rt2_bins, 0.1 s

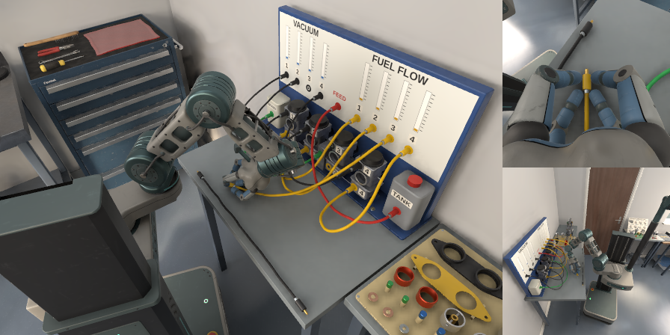R 143 -369 24, 48 54 -69, 21 -84 -51, 25, tips 0 -23 157, 23 0 157, 0 21 156, -20 0 156. Base. Camera -591 -282 800, 70 -14 -70, -26 -96 -7

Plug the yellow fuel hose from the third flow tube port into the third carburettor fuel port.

0 128 128 128 128 128 128 213 128 130 128 126 128 128 128 126 128 130 128 128 128 128 128
